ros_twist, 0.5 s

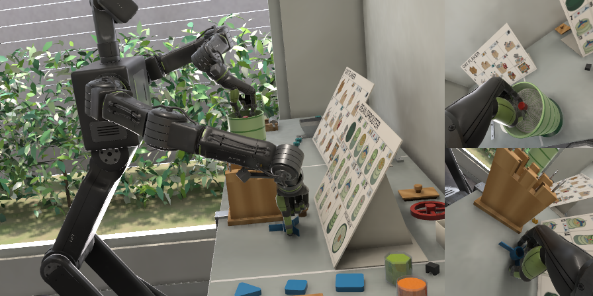R 506 -431 14, 0 1 -100, 6 100 1, 30, tips 14 15 124, 15 77 125, 6 43 74, -10 40 66, -21 39 60. L 413 17 202, -1 0 -100, -98 -17 1, 7, tips 15 -30 125, 16 -61 126, 7 -43 74, -10 -40 66, -21 -39 60. Base. Camera 488 -1761 583, -9 96 -26, 99 6 -13

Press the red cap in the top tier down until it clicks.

right_twist: {linear: {x: 0.000, y: 0.000, z: 0.000}, angular: {x: 0.00, y: 0.00, z: 0.00}}
right_gripper: {position: 0.030}
right_thumb: {thumb_x: 0.004, thumb_y: 0.001, thumb_z: 0.001}
right_index: {index_x: 0.000, index_y: 0.000, index_z: 0.000}
right_middle: {middle_x: 0.000, middle_y: 0.000, middle_z: 0.000}
right_ring: {ring_x: 0.000, ring_y: 0.000, ring_z: 0.000}
right_little: {little_x: 0.000, little_y: 0.000, little_z: 0.000}
left_twist: {linear: {x: -0.002, y: -0.002, z: 0.006}, angular: {x: 0.00, y: 0.00, z: 0.00}}
left_gripper: {position: 0.000}
left_thumb: {thumb_x: 0.002, thumb_y: -0.018, thumb_z: -0.005}
left_index: {index_x: 0.004, index_y: 0.017, index_z: -0.005}
left_middle: {middle_x: 0.000, middle_y: 0.000, middle_z: -0.011}
left_ring: {ring_x: 0.000, ring_y: 0.000, ring_z: -0.009}
left_little: {little_x: 0.002, little_y: -0.002, little_z: -0.010}
cmd_vel: {linear: {x: 0.000, y: 0.000}, angular: {z: 0.000}}
